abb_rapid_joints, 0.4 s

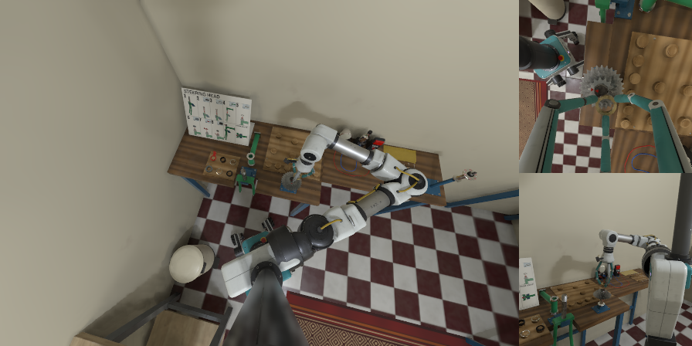R joints 88 93 -74 133 -84 96 -81, 312 -340 926, 0 0 -100, 51 -86 0, 39, tips 0 -24 200, 22 13 200, -23 14 200. Torso joints 284. Base. Camera 106 -33 1782, 33 -14 -93, -41 -91 0
MoveAbsJ [87.5,92.5,-73.6,132.5,-84.4,96.3,-80.6], vmax, fine, tool0;
g_MoveTo 38.7;
Set_thumb [0.0,-23.9,200.3];
Set_index [22.3,13.5,200.4];
Set_middle [-23.3,14.1,200.4];
Set_torso [283.6];
Set_base [0.0,0.0,0.0];

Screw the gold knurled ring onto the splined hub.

MoveAbsJ [85.8,89.4,-73.9,134.3,-85.6,94.9,-92.6], vmax, fine, tool0;
g_MoveTo 24.1;
Set_thumb [0.0,-16.8,198.6];
Set_index [15.7,9.1,198.5];
Set_middle [-16.9,10.0,199.0];
Set_base [0.0,0.1,0.0];
